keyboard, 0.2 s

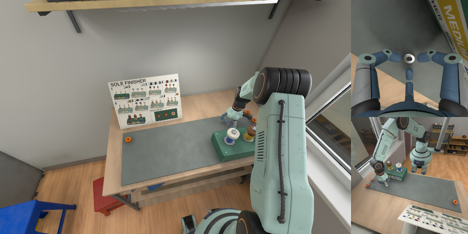R 354 710 544, 0 100 -1, -86 -1 -50, 36, tips 0 -26 133, 23 13 132, -23 13 133. Base. Camera 1534, 0 76 65, 100 0 0

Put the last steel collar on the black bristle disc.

> f11
